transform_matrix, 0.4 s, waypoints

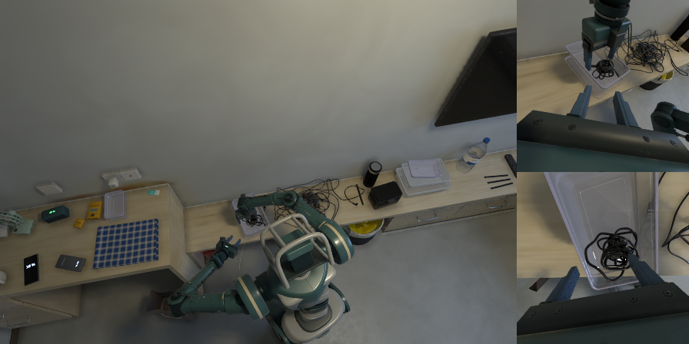R 529 -3 113, -1 0 -100, -17 -99 1, 90. L 427 126 190, 44 -69 -58, -84 -54 0, 40. Base. Camera -240 236 1998, 46 -21 -86, -52 -85 -7
right matrix: 0.986 -0.167 -0.008 0.529 -0.167 -0.986 -0.005 -0.003 -0.007 0.006 -1.000 0.113; gripper: 0.090
left matrix: 0.309 -0.841 0.445 0.427 -0.485 -0.542 -0.687 0.126 0.818 -0.003 -0.575 0.190; gripper: 0.040
base: 0.000 0.000 0.000

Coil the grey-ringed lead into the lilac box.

right matrix: 0.987 -0.162 -0.006 0.527 -0.162 -0.987 -0.005 -0.014 -0.005 0.005 -1.000 0.077
